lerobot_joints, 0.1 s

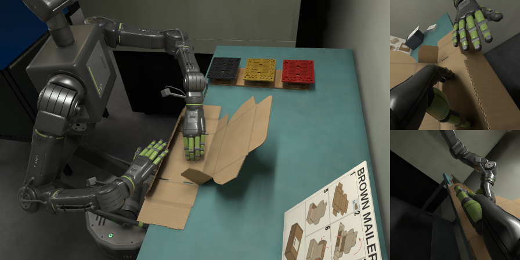R joints -30 28 36 124 106 -82 -70, 265 -260 846, 24 48 -85, 35 77 53, 27, tips 56 104 75, 26 140 101, 4 150 106, -17 145 97, -41 124 83. L joints 76 4 -87 82 90 -54 -23, 408 -170 865, -1 -3 -100, 9 100 -3, 96, tips 17 9 122, 21 -106 124, 4 -106 125, -13 -107 122, -28 -103 103. Torso joints 375. Base. Camera 538 -938 1690, -10 71 -69, 99 4 -11
{"right_j1.pos": -29.8, "right_j2.pos": 27.8, "right_j3.pos": 35.6, "right_j4.pos": 124.0, "right_j5.pos": 105.8, "right_j6.pos": -82.4, "right_j7.pos": -69.6, "right_grip.pos": 28, "right_thumb_x.pos": 55.8, "right_thumb_y.pos": 103.7, "right_thumb_z.pos": 74.7, "right_index_x.pos": 26.4, "right_index_y.pos": 140.2, "right_index_z.pos": 101.1, "right_middle_x.pos": 4.4, "right_middle_y.pos": 150.4, "right_middle_z.pos": 105.9, "right_ring_x.pos": -17.4, "right_ring_y.pos": 144.8, "right_ring_z.pos": 97.1, "right_little_x.pos": -41.0, "right_little_y.pos": 124.4, "right_little_z.pos": 83.0, "left_j1.pos": 76.4, "left_j2.pos": 3.9, "left_j3.pos": -86.5, "left_j4.pos": 81.5, "left_j5.pos": 90.3, "left_j6.pos": -53.9, "left_j7.pos": -22.7, "left_grip.pos": 100, "left_thumb_x.pos": 17.4, "left_thumb_y.pos": 8.9, "left_thumb_z.pos": 122.2, "left_index_x.pos": 21.0, "left_index_y.pos": -105.9, "left_index_z.pos": 123.9, "left_middle_x.pos": 4.3, "left_middle_y.pos": -106.4, "left_middle_z.pos": 125.1, "left_ring_x.pos": -12.6, "left_ring_y.pos": -106.9, "left_ring_z.pos": 121.6, "left_little_x.pos": -27.9, "left_little_y.pos": -103.4, "left_little_z.pos": 102.7, "t1.pos": 375.0, "forward.pos": 0.0, "left.pos": 0.0, "turn_left.pos": 0.0}

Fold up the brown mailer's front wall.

{"right_j1.pos": -36.1, "right_j2.pos": 25.4, "right_j3.pos": 40.8, "right_j4.pos": 125.2, "right_j5.pos": 107.9, "right_j6.pos": -85.5, "right_j7.pos": -72.9, "right_grip.pos": 28, "right_thumb_x.pos": 55.8, "right_thumb_y.pos": 103.8, "right_thumb_z.pos": 74.8, "right_index_x.pos": 26.9, "right_index_y.pos": 143.1, "right_index_z.pos": 97.3, "right_middle_x.pos": 4.4, "right_middle_y.pos": 153.3, "right_middle_z.pos": 101.7, "right_ring_x.pos": -17.3, "right_ring_y.pos": 144.8, "right_ring_z.pos": 97.0, "right_little_x.pos": -36.0, "right_little_y.pos": 113.1, "right_little_z.pos": 94.3, "left_j1.pos": 76.4, "left_j2.pos": 3.3, "left_j3.pos": -87.1, "left_j4.pos": 80.8, "left_j5.pos": 90.1, "left_j6.pos": -54.5, "left_j7.pos": -22.4, "left_grip.pos": 100, "left_thumb_x.pos": 18.5, "left_thumb_y.pos": 9.1, "left_thumb_z.pos": 122.3, "left_index_x.pos": 21.5, "left_index_y.pos": -105.9, "left_index_z.pos": 124.2, "left_middle_x.pos": 4.3, "left_middle_y.pos": -102.1, "left_middle_z.pos": 126.2, "left_ring_x.pos": -12.6, "left_ring_y.pos": -106.9, "left_ring_z.pos": 121.5, "left_little_x.pos": -28.2, "left_little_y.pos": -104.4, "left_little_z.pos": 102.2, "t1.pos": 374.6, "forward.pos": -0.1, "left.pos": 0.0, "turn_left.pos": 0.0}
